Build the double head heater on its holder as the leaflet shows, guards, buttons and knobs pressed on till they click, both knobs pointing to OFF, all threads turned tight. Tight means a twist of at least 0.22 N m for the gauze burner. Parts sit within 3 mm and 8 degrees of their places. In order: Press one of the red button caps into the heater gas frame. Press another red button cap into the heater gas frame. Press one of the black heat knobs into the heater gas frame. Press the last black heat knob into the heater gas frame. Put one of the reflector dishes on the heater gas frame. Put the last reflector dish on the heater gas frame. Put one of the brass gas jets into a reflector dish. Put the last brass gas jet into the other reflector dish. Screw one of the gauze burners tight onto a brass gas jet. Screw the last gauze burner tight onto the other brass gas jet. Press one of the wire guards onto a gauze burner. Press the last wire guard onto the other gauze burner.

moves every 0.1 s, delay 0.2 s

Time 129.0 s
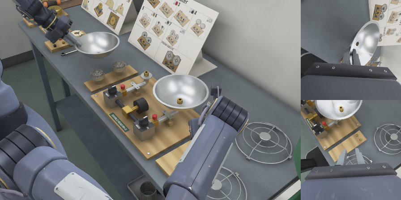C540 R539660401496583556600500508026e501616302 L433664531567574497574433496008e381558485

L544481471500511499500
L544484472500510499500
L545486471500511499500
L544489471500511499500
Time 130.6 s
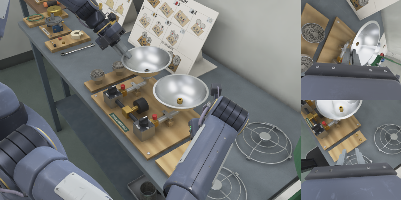C540 R539660401496583556600500508026e501616302 L481661500562573473566432469008e402561483

L499506500
L499508500
L498508500
R499499500 L498509500
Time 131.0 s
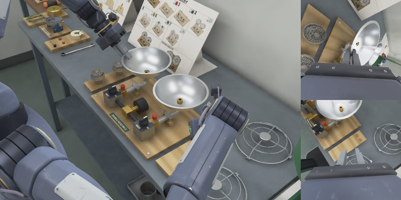C540 R539660401496583556600500508026e501616302 L481662500561574473567433468008e403561484

L499509499
L499506499
hold
hold
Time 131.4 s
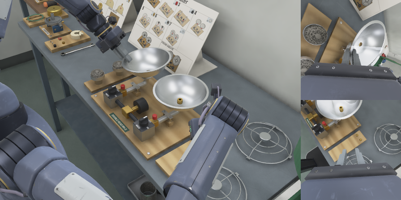C540 R539660401496583556600500508026e501616302 L481665501562574473567433468008e403563485

L498497499
L498491499
L499486499
L499486500
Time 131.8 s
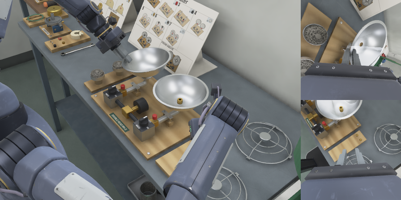C540 R539660401496583556600500508026e501616302 L481664501561574473567433468008e403562484

L499491501
hold
hold
hold
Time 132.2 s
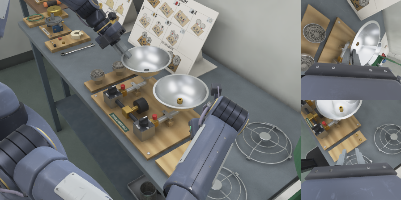C540 R539660401496583556600500508026e501616302 L481660501561575474568434468008e402560482

L498500499
L498502500501500499500
L499505500
L499507500501500500500
L498507500
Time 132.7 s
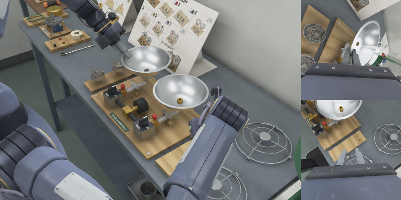C540 R539660401496583556600500508026e501616302 L481661501561575474567434467008e402560483

L498508500
L498510500
L499509500
L499506499
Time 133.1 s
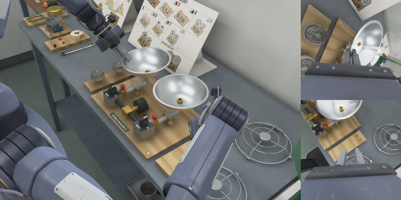C540 R539660401496583556600500508026e501616302 L481664501562575474567433467008e403562484

hold
hold
hold
L499497500
L499491500
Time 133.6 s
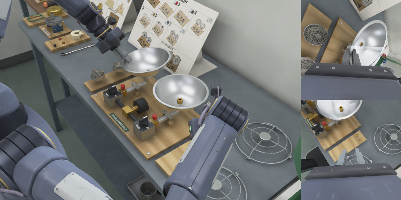C540 R539660401496583556600500508026e501616302 L481665501562574474567433467008e403562485

L499486500
L498486500
L498491500
hold
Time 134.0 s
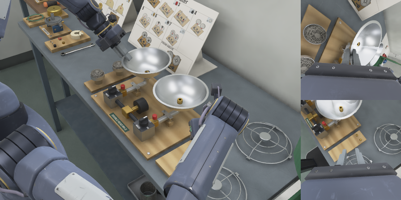C540 R539660401496583556600500508026e501616302 L481661501561575475568434467008e402560482

hold
hold
L499500500
L500502500
L500506500
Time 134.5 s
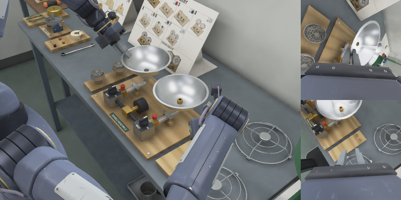C540 R539660401496583556600500508026e501616302 L481660501561575475568434467008e402560482

L500508499
L500505499
L499503500
L499501502
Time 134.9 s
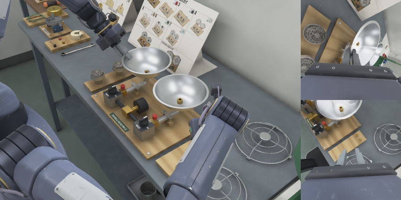C540 R539660401496583556600500508026e501616302 L482662500561575475567434467008e403561483

L499501502
L498501502
L497501502
L496501501
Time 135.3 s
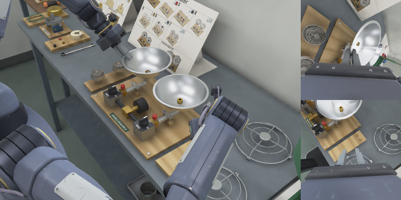C540 R539660401496583556600500508026e501616302 L482662501561575474567433467008e403561483

L496501500
L496500499
L497500498
L498500498
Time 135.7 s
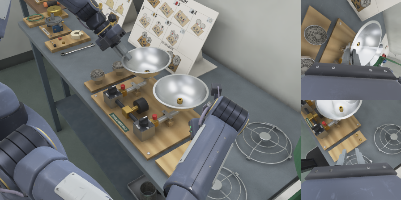C540 R539660401496583556600500508026e501616302 L481663501561575475567434467008e402561483

L499499498
L500498498
L501498498
L501499499
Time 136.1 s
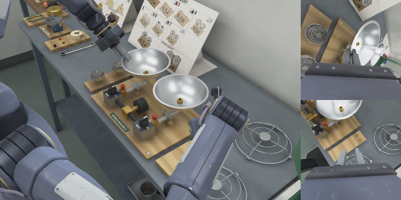C540 R539660401496583556600500508026e501616302 L480663501561575475568434467008e403561483

L501499499
L500499500
L499499501
L499502501
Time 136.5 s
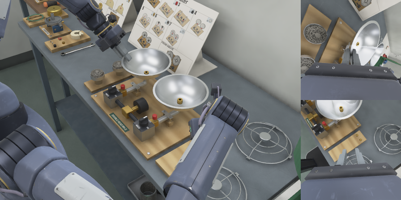C540 R539660401496583556600500508026e501616302 L481663500561576475568435467008e403561483

L498505501
L498506500
L499506500
L499503500
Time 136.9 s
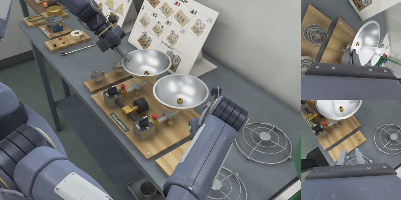C540 R539660401496583556600500508026e501616302 L481665501561575475568434467008e404562484

hold
hold
L499501500500500500528
hold
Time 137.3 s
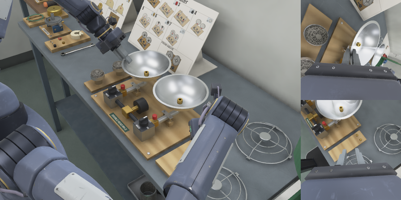C540 R539660401496583556600500508026e501616302 L481666501561575475567434467008e404563485

hold
hold
hold
hold
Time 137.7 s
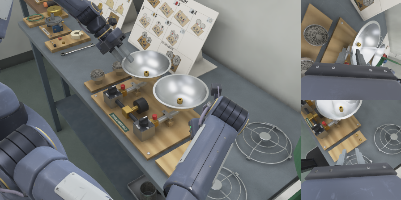C540 R539660401496583556600500508026e501616302 L481666501561575474567434467036e404563485

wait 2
R501505507 L492491502
R503511516 L485482506
R505515526 L477474510
R507518533 L470471512
